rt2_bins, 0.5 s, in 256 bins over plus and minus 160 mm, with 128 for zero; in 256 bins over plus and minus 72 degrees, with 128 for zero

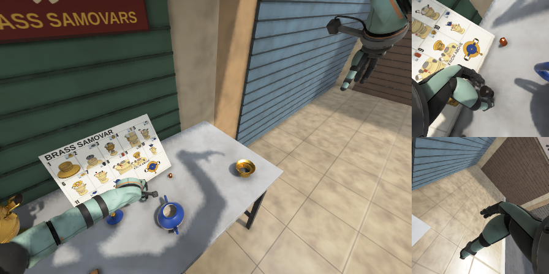R 520 -441 530, 1 0 -100, 50 -87 0, 81, tips 13 -10 103, 18 89 104, 3 90 105. L 567 212 26, 0 0 -100, -99 -17 0, 42, tips 13 -12 105, 20 -66 106, 5 -66 105. Base. Camera 133 -10 689, 77 -9 -63, -10 -99 1

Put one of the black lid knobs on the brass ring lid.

0 128 128 128 128 128 128 0 128 128 128 128 128 128 128 128 128 128 128 128 128 128 128 173 128 121 129 128 136 128 128 135 128 128 128 128
